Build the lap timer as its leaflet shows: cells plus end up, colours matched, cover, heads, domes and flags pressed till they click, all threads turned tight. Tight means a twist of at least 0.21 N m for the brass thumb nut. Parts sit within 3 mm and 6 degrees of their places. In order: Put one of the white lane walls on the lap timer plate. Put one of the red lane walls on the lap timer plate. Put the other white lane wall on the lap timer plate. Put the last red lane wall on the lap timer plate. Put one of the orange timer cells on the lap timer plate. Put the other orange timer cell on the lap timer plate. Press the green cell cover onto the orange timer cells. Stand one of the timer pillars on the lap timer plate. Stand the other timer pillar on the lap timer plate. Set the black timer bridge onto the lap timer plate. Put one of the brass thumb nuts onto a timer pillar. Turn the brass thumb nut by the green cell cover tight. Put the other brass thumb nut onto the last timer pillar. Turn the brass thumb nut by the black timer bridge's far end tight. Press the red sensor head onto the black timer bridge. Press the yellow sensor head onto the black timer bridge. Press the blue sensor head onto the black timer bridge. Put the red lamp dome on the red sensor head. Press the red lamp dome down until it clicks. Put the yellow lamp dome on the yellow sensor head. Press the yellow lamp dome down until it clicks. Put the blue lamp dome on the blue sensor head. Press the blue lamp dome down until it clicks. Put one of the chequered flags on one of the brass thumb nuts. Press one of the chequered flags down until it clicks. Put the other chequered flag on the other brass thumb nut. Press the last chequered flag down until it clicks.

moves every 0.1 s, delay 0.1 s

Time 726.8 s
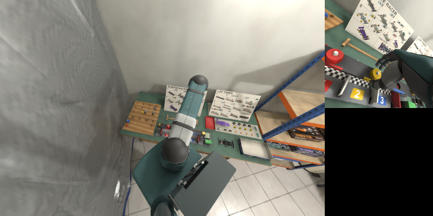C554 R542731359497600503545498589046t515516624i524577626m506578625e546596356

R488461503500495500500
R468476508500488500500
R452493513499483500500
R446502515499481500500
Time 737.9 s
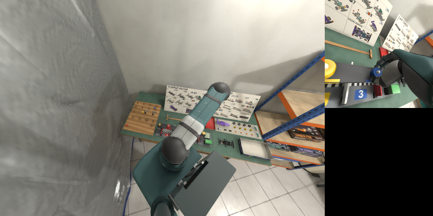C554 R573733353500600504570497571025t516526624i524566625m506566624e569596343

R501505500
R501501500
R501501500
hold
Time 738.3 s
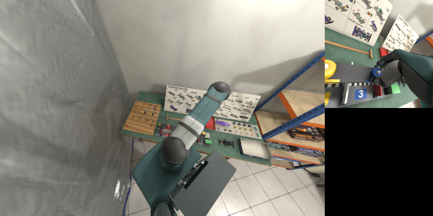C554 R572733353499600504570498571025t516526624i524566625m506566624e568595342

hold
R500500500
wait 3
R500500500
hold
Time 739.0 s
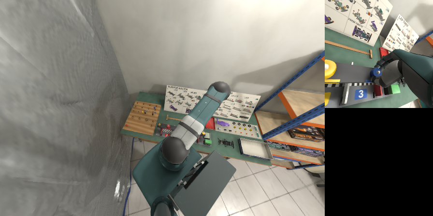C554 R572733353499600504570498571025t515526624i524566625m506566625e568595342

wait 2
Rt502527491i498487496m500489496
Rt501508498i500496499m500497499
Rt500499500i500501500m500501500
Rt500497500i500503500m500503500
Rt500494500i499505500m500505500
Rt500492500i500509500m500509500
Rt500494500i500506500m500506500
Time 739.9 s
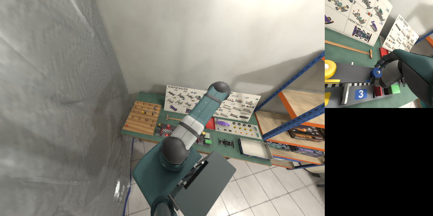C554 R572733353499600504570498571032t515522624i524569625m506570625e568595342

Rt500498500m501502500
R500498500t500501500
R501492500
R498485500500499500500
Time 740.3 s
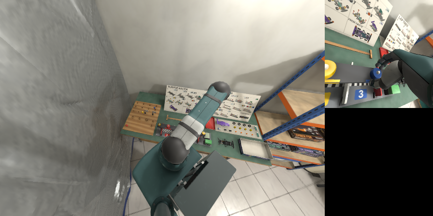C554 R572733353499600504570498571043t515517624i524575625m506575625e567595342

R487476502499496500500
R472473504499492500500
R454483508499487500500
R442495511499482500500
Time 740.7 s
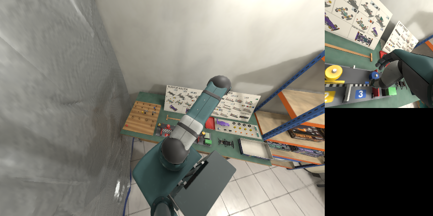C554 R566723354499600503565498576042t515518624i524575625m507575625e562585343

R439500512498480501500
R439501512497480502500
R440501511497480502500
R441500511497479501500
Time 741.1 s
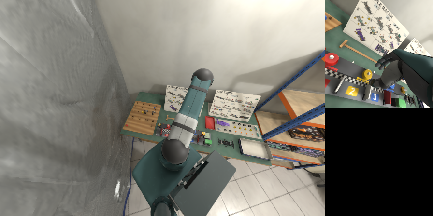C554 R541722358498600500541501591042t515518624i524575625m507575625e543584353

R441500511498479501500
R440500511499479501500
R439500510501479500500
R438500510503479500500
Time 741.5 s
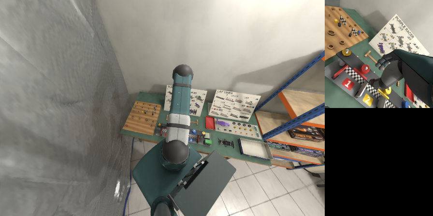C554 R517722362499600495511505599042t515518624i524575625m507575625e520583359

R436500510504479501500
R434500510503480501500
R433500510502480501500
R431500510501481500500
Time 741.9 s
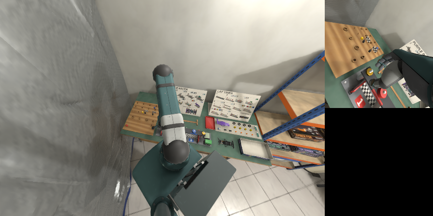C554 R491722367500600500480500598042t515518624i524575625m507575625e497583357

R431500511501482500500
R431500510500483500500
R431500510500485500500
R431500510500486501500
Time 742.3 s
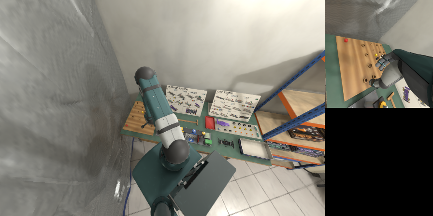C554 R459722372501600500452500588042t515518624i524575625m507575625e474581348

R431500510500487501500
R432500510500488500500
R433503510500489500500
R435510509501490500500
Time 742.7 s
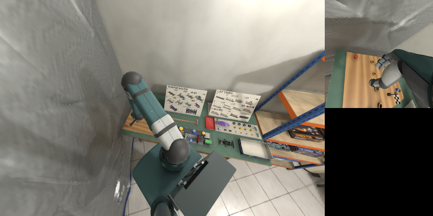C554 R430722377501600500436501577042t515518624i524575625m507575625e462584341

R442524508501492501500
R452538507501494501500
R468548505500496500500
R483549502500498500500
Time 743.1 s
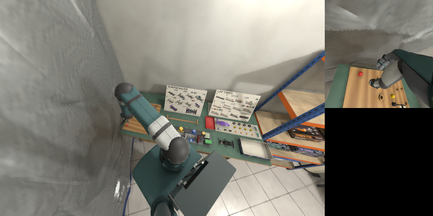C554 R409732381501600501428500570042t515518624i524575625m507575625e454597340

R493538500
R498524499
R500511500501500501500
hold
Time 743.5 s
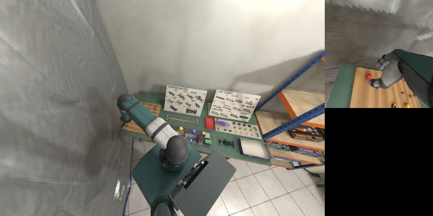C554 R404748381502600501427501568042t515518624i524575625m507575625e451614340

hold
R501500500
hold
hold
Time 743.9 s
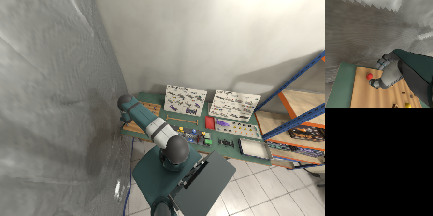C554 R404749381501600501427500568042t515518624i524575625m507575625e451615340

R500501500t500501500i500499500
R500504500t500505500i500495500m500496500
R501509501
R501514501t500501500i500499500m500499500
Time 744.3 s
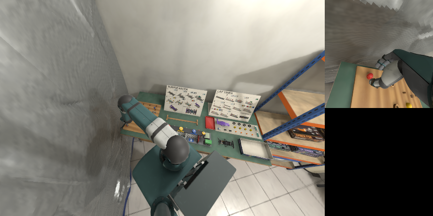C554 R404750381501600501427500568037t515521624i524572625m507573625e451616340

R501517500t500509498i500496499m500497499
R500515500t500501500i500499500m499500500
R500510500t500510498i500495499m500495499
R500505500t500498501i500501501m500501501
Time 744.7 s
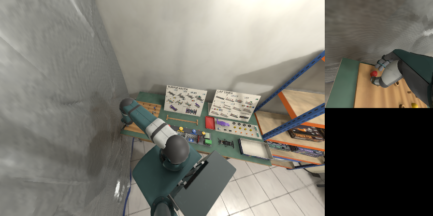C554 R405757382501600501427500568029t515526624i524570625m506571625e452622340

R500501500t500508499i500497500m500497500
Rt500495501i500502501m500501501
Ri500501500
hold
Rt500504500i500495500m500495500
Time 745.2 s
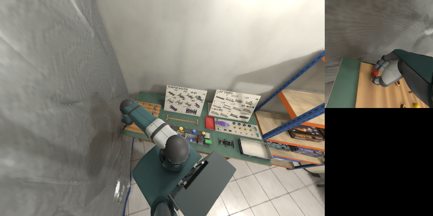C554 R405758382501600501427500568028t515526624i524569626m506569625e452624340

Rt500505500i500495500
Rt500505500i500495500m500495500
Rt500504500i500495500m500495500
Rt500504500i500495500m500495500
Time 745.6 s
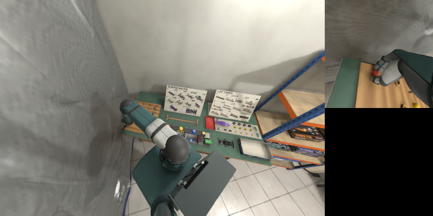C554 R405758382501600501427500568020t516529624i524565625m506565625e452624340

Rt499504500i500495500m500495500
Rt499499500i500499500m500495500
Rt500501499i500498499m500499499
Rt501507498i499496499m500498499
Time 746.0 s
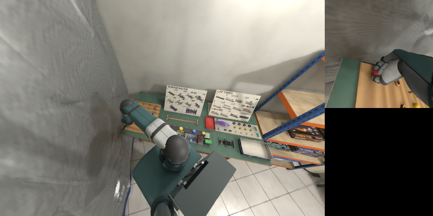C554 R404758382501600501427500568014t515531625i524561626m506560626e452624340

Rt501512497i499495499m500497498
R500498500
R500492500i499495498
R503484500i499494498m499496498
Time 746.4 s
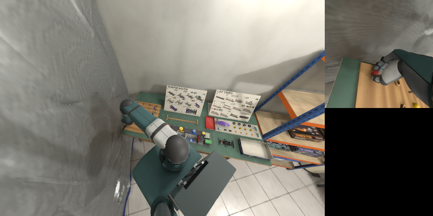C554 R405757381501600501427500568012t515533624i524560626m507559625e452623340

R514474498500502500500
R527469496500504500500
R543473494500506500500t501511497i499494498m500496498
R555479493500507500500t501512496i499493497m500495498
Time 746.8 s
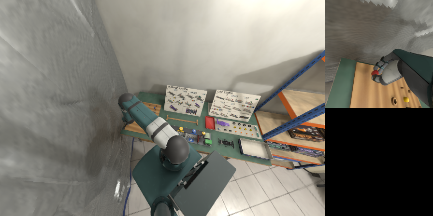C554 R411747381501600502429499570012t515533624i524560626m506559625e453611342

R560481492500508499500t502513496
R561482492499509499500
R561482492499510499500
R561482493500511500500
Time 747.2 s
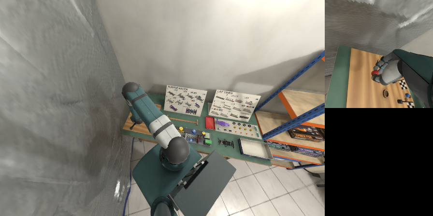C554 R435738377501600502438499578011t515533624i524560625m506559625e462598347

R562482493500512500500
R562482492499513499500
R562482492499514499500
R563482493500515499500
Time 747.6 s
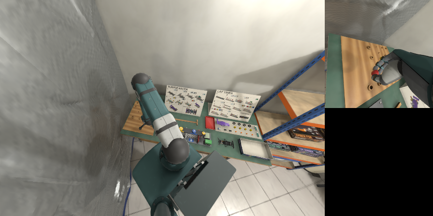C554 R461730373501600501453499588011t515533624i524560625m506559625e475589353

R563482493500516499500
R563481493500517499500
R563481492500518499500
R562484492500518499500
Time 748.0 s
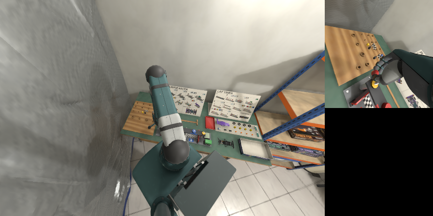C554 R487721369501600501475499597011t515533624i524560625m506559625e494582356

R557491493500517499500
R548500494500515499500
R530509496500509499500
R513514498
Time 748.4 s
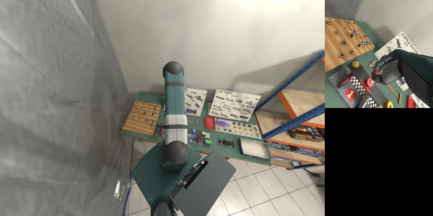C554 R510717366501600501499499600011t515533624i524560625m506559625e513579357

R505510500
R502503500500501500500
hold
R501500500
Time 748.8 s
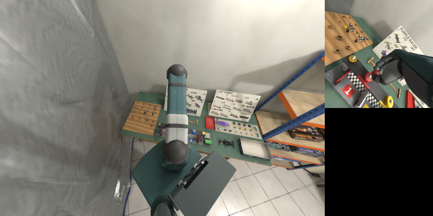C554 R513721366502600500503500600011t515533624i524560625m506559625e516583359

hold
hold
hold
R500504499500499499500
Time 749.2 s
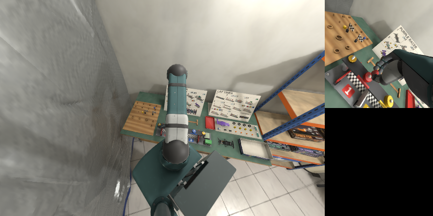C554 R513721366502600500503499600011t515533624i524560625m506559625e516583359

R500509499501498499500
R500511499501499499500
R500511499501499499500
R500509499
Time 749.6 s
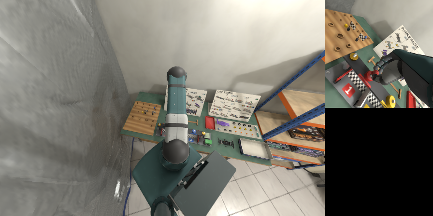C554 R513725365503600501501499600011t515533624i524560625m506559625e516587361

R500507500
hold
hold
hold
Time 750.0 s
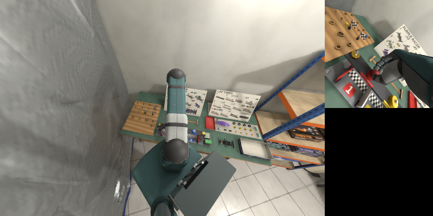C554 R513727365504600502501498600011t515533624i524560625m506559625e516591362

R500500500t501509498i498494499m500496499
Rt500503499i499498499m500499499
Rt500499500i500501500m500501500
Rt500497500i501503500m500503500
Rt500496500i501505500m500505500
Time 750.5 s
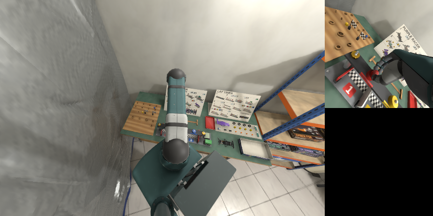C554 R513727365504600502501498600014t515532624i524561625m506560625e516591362

Rt500494500i500506500m500508500
Rt500496500m500506500
Ri499502500
R500499500
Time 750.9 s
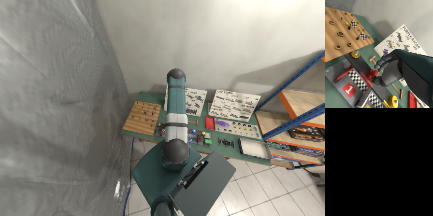C554 R513727365504600502501498600026t515526624i524567625m506567625e516591362

R500494500
R500488501
R500487508
R500491516
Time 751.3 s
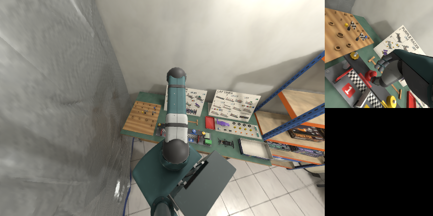C554 R513725365504600502501498600027t515526624i524568625m506568625e516588361

R500499515
R500507509
R500509504
R500508501
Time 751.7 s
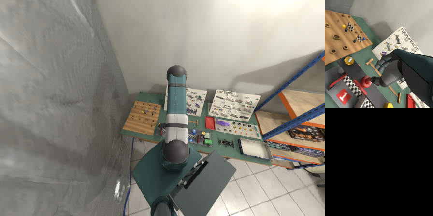C554 R513724371503600502501498600027t515526624i524568625m506568625e516585360

R500506500
R500503501
R500499501
R500494500t500500501
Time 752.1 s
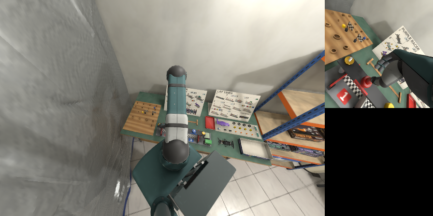C554 R513724371503600501501499600027t515526624i524568625m506568625e516585360

hold
hold
R500499500
hold
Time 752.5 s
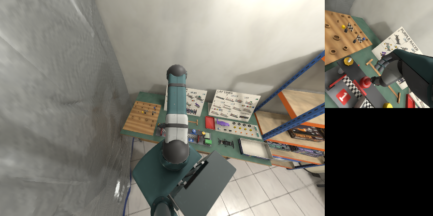C554 R513723371503600502501498600027t515526625i524568625m506568625e516584360

R500498500t500498499i500502500m500502500
R500492500
R497485501500499500500
R481486504500494500500
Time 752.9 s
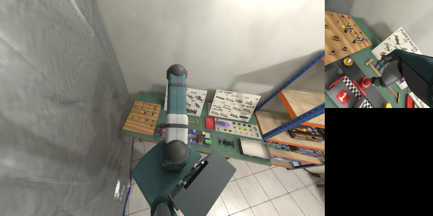C554 R513721371503600502501498600030t515524624i524569625m506570625e516582359

R463493508500489500500
R449504512500485500500
R441513513499483500500
R437517513499483501500
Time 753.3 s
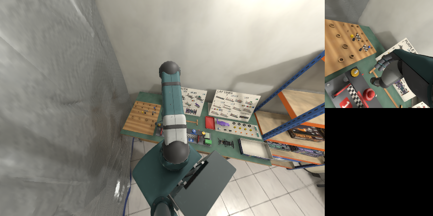C554 R500718375503600502486498599031t515524624i524570625m506570625e505578357

R435518512500484501500
R435518512500485501500
R435518513500486501500
R436519516500488501500
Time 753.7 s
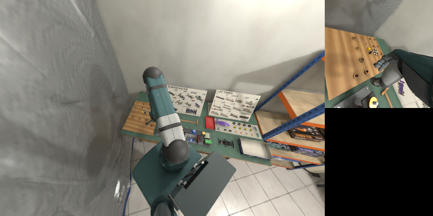C554 R473726380503600502462499593031t515524624i524570625m506570625e485585355

R439519521499490501500
R449518534
R461517547
R477515557500502501500
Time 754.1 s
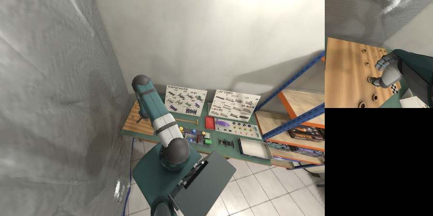C554 R448734391502600501449500586031t515524624i524570625m506570625e473595353

R490514562500505501500
R498517558500505501500
R501521549501504500500
R502522530501503500500
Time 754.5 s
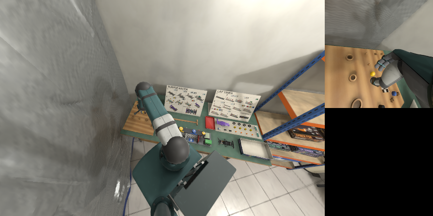C554 R441741416502600500454501589031t515524624i524570625m506570625e474609357

R502519512
R502511503
R502504500
hold
